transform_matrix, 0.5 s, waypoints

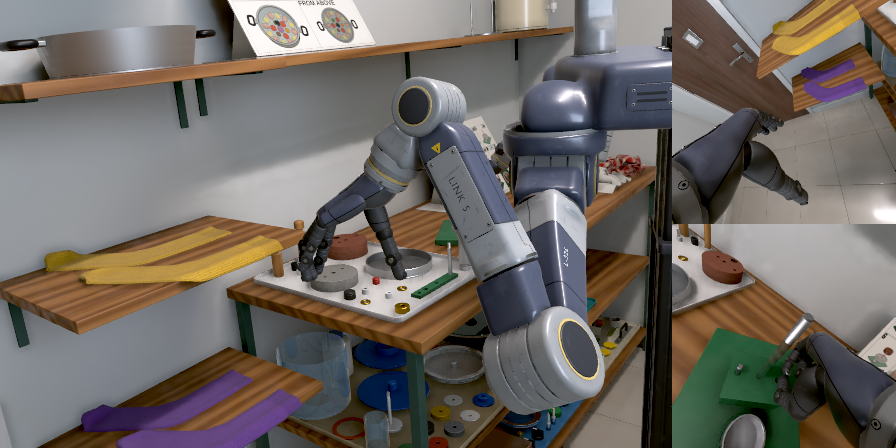R 340 -713 85, 8 16 -98, 98 -18 5, 0, tips 17 35 106, 19 54 108, 6 44 65, -10 42 57, -22 42 52. L 322 350 283, 0 0 -100, -100 0 0, 96, tips 15 12 123, 21 -106 124, 4 -106 125, -13 -107 122, -28 -104 102. Base. Camera 42 1071 567, 37 -89 -27, -93 -36 -9
right matrix: 0.172 0.981 0.084 0.340 0.969 -0.184 0.162 -0.713 0.175 0.054 -0.983 0.085; gripper: 0.000; thumb: 0.017 0.035 0.106; index: 0.019 0.054 0.108; middle: 0.006 0.044 0.065; ring: -0.010 0.042 0.057; little: -0.022 0.042 0.052
left matrix: 0.000 -1.000 -0.003 0.322 -1.000 0.000 -0.001 0.350 0.001 0.003 -1.000 0.283; gripper: 0.096; thumb: 0.015 0.012 0.123; index: 0.021 -0.106 0.124; middle: 0.004 -0.106 0.125; ring: -0.013 -0.107 0.122; little: -0.028 -0.104 0.102
base: 0.000 0.000 0.000

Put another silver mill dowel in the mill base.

right matrix: 0.172 0.981 0.084 0.340 0.969 -0.184 0.163 -0.712 0.175 0.054 -0.983 0.076; thumb: 0.018 0.038 0.104; index: 0.020 0.050 0.106; middle: 0.006 0.045 0.065; ring: -0.010 0.043 0.057; little: -0.021 0.042 0.052
